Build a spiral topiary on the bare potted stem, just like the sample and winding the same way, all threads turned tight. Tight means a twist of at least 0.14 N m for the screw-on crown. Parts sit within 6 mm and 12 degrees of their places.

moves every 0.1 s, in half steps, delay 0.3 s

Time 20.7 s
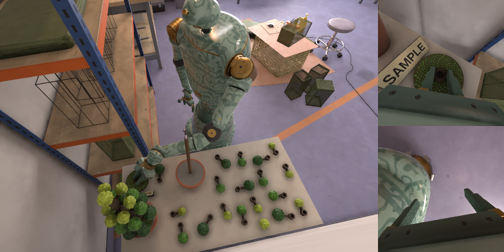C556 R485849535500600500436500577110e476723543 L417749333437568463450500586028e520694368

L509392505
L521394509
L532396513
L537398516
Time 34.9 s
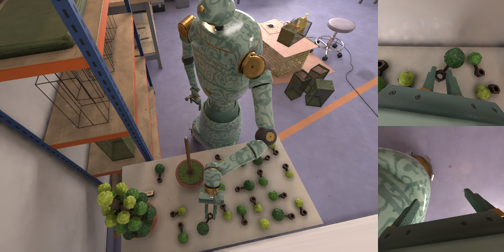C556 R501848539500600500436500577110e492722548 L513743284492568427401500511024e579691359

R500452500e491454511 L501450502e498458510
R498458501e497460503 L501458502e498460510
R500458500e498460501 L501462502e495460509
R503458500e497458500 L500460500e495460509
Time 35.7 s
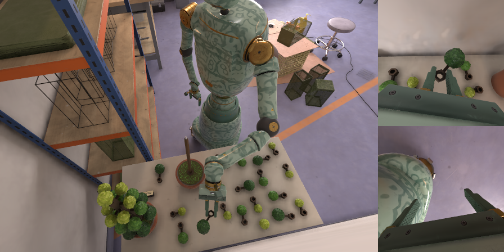C556 R501830539499600499436500577110e490704550 L513724284492568427401500511024e577673363

hold
R498498501
hold
L500482500
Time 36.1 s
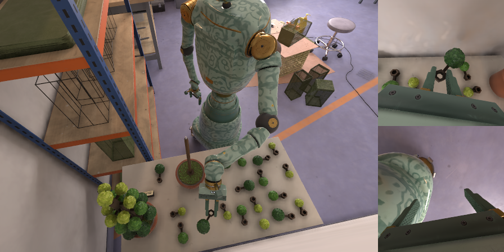C556 R501829539500600500436500577110e491703548 L513724284492568427401500511024e577672364

L501454502
L501426504
L499406508498500501500
L499396514497502500500
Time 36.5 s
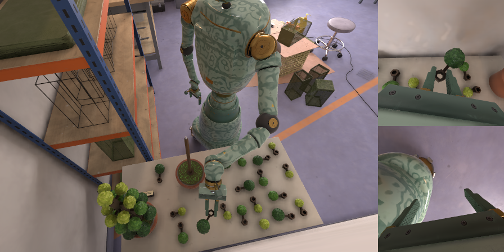C556 R501829539500600500436500577110e491703548 L513721284492568427401500511024e578671363

L499394517497508500500
L498392523497514500500
L498394525494520500500
L496396529494522500500
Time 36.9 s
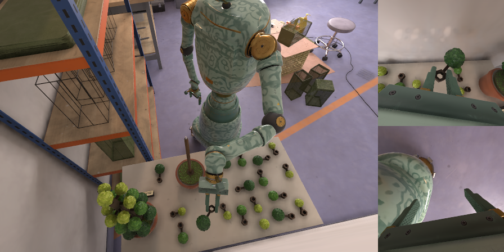C556 R501829539500600500436500577110e491703548 L513701287491567426401500513024e583665360

L497398534497522500500
L497398537499522498500
L497400539499522498500
L495400544500522500500
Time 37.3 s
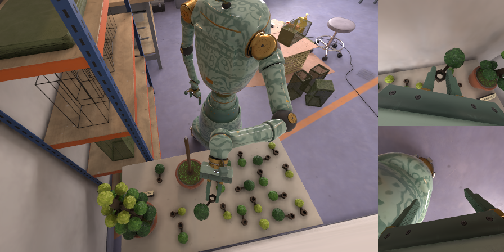C556 R501829539500600500436500577110e491703548 L512678293480564426404501527024e591658358

L495404546502522499500
L494404552502522499500
L491408557504524499500
L487414566504524499500
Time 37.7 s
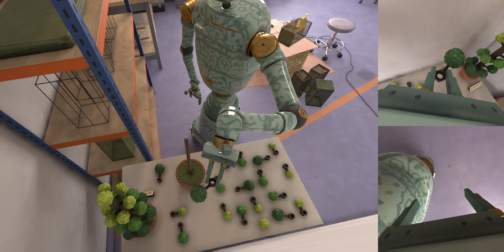C556 R501829539500600500436500577110e491703548 L512660300470564429408502540024e594652356

L484422574504522499500
L477438585504522499500
L471456593506522500500
L466476596506522500500
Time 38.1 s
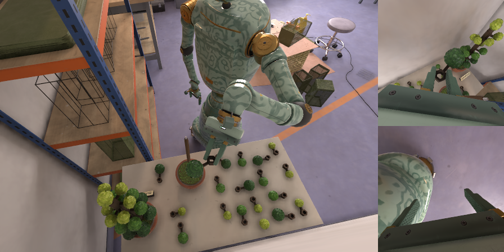C556 R501829539500600500436500577110e491703548 L510638315458566437418502557024e592642354

L463496596504522499500
L466510584503520500500
L472518566503514500500
L482516541503508500500
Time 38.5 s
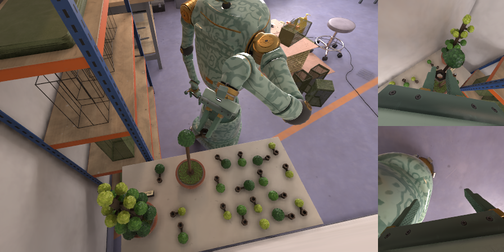C556 R501829539500600500436500577110e491703548 L505630332450567445426500567024e589638353

L493506519
hold
L500500500500502500500
hold
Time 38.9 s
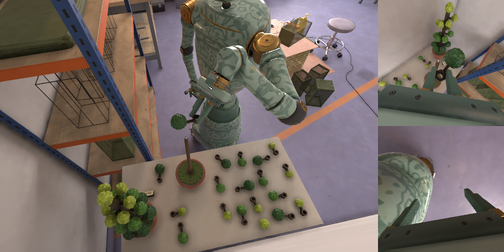C556 R501829539500600500436500577110e491703549 L499633346445568452434500575024e585638353

hold
hold
L487504482
L475508464e477524501
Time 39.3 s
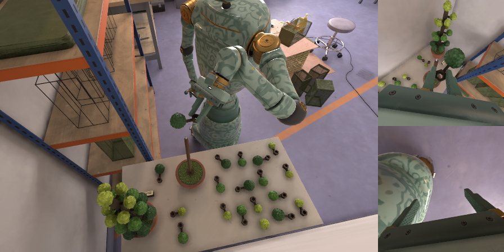C556 R501829539500600500436500577110e491703549 L499634346445568452434500576024e585639353

L471512459500502500500e473528502
L473510462
L479510466
L480510470
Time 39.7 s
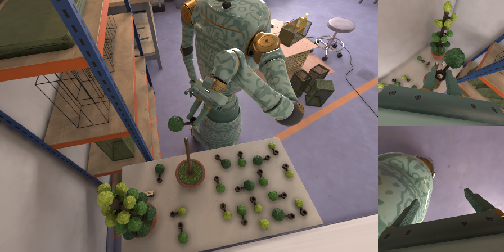C556 R501829539500600500436500577110e491703549 L496635341445568453435499576024e581642353

L485516479
L491520489
L498520494
L502522499500502500500
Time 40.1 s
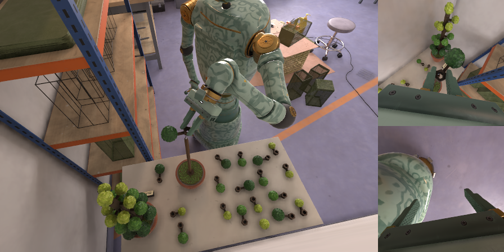C556 R501829539500600500436500577110e491703549 L491638334444568453435499576024e578646353

L501524502
L500526500
L500534500
L500548500
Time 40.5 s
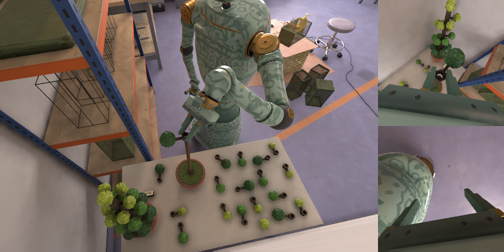C556 R501829539500600500436500577110e491703549 L490643333444568453436500577024e579649354

L500572500
L500594500e527550519
L500606500
L500606500
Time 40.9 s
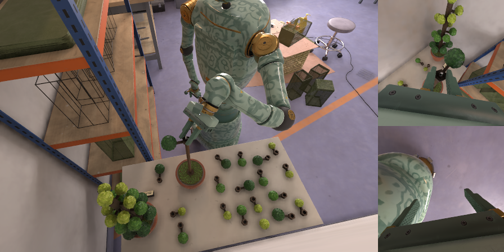C556 R501829539500600500436500577110e491703549 L490652333444568453436500577024e583654356

L502606499
L502606499
L500604500
L500604500
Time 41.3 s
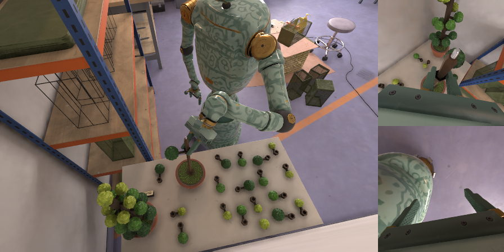C556 R501829539500600500436500577110e491703549 L490671333444568454436499577024e588662359

L502606499e509542529
L502606499
L502604499
L501600502
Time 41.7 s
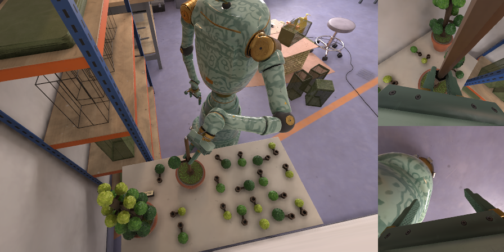C556 R501829539500600500436500577110e491703549 L490697333444568454436499577024e592673366

L503576500
L503548500
L502526499
L502516499
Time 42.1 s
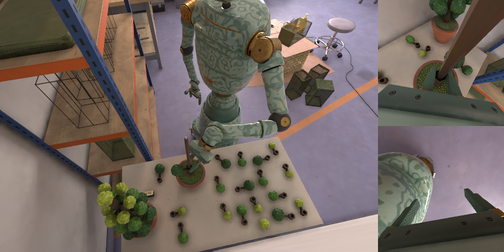C556 R501829539500600500436500577110e491703549 L490719333443568454436499577024e593679371

L502508499
hold
hold
L502504499500498500511
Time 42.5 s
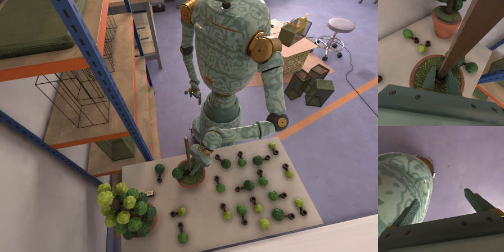C556 R501829539500600500436500577110e491703549 L490724333443568453436499577024e592681372

hold
L500498500500500500500
hold
L506484508
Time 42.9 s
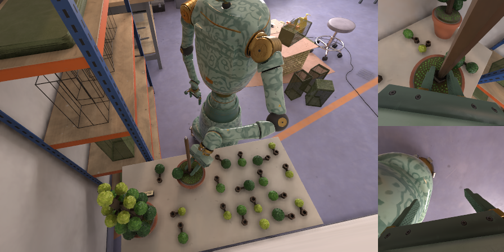C556 R501829539500600500436500577110e491703548 L490725333444568453436500577035e592681372

L519464516
L532452525500496500500
L540456535500488500500
L542474538500478500500e524512519
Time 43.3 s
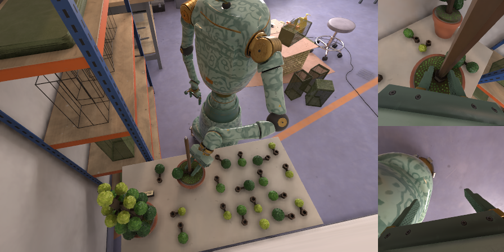C556 R501829539500600500436500577110e491703549 L491723334444568453436500577035e595679372

L541496539500470500500e511532532
L539510540500466500500
L538516542499464498500
L538520542499462498500
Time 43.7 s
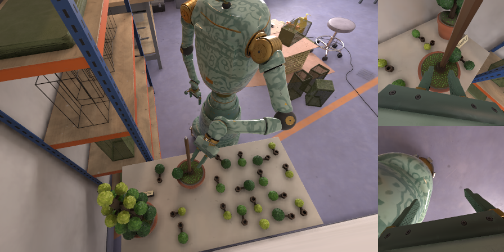C556 R501829539500600500436500577110e491703549 L500716341449568447428499569035e600681375

L536522543500462500500
L533524543500462500500
L533526543500462497500
L532526544500462497500
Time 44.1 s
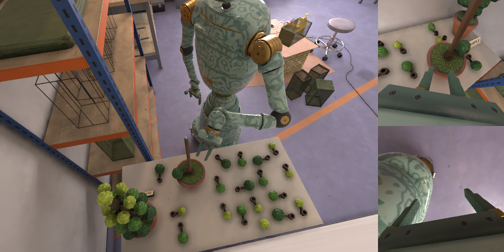C556 R501829539500600500436500577110e491703549 L507719349463568437414500551035e600688383

L533528543500462500500
L533530543500464500500
L535530541499464498500
L535532539499464498500
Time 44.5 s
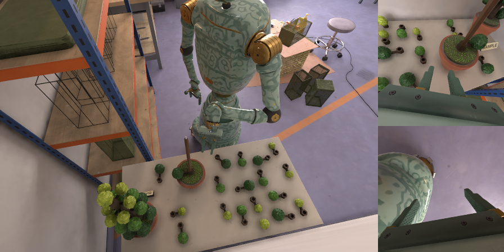C556 R501829539500600500436500577110e491703549 L515725359484568429402500522035e595701401

L537534537499464498500
L534536529500464500500
L533538517502466499500
L524532506502476499500
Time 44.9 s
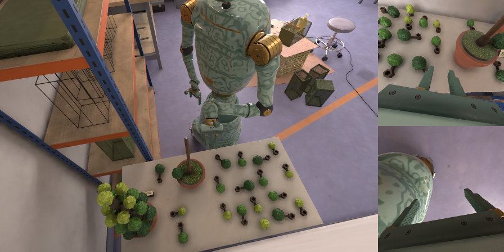C556 R501829539500600500436500577110e491703549 L522732367504568427400500495035e592706416

hold
L503502500500498500500
hold
hold
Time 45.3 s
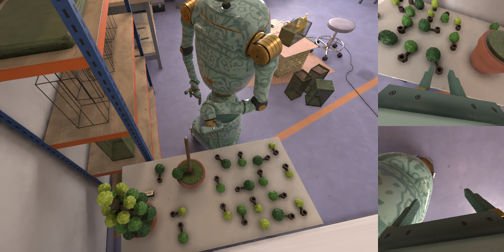C556 R501829539500600500436500577110e491703549 L528739370519568430403501474035e589707423

hold
hold
L499500498
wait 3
L505518481
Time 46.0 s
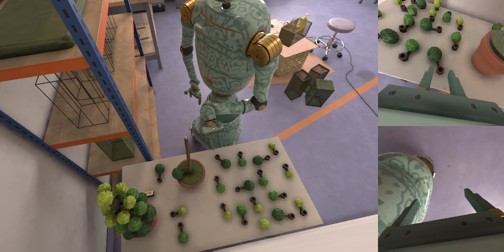C556 R501829539500600500436500577110e491703549 L528739370519568430403501474035e589707423

L507538465498502501500
L508548462
L507548471
L503540482
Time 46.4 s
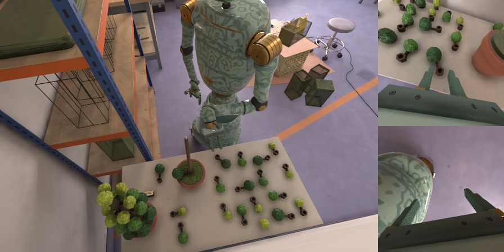C556 R501829539500600500436500577110e491703549 L529743367519568429403500475035e590707419

L502528493
L502514499
hold
hold
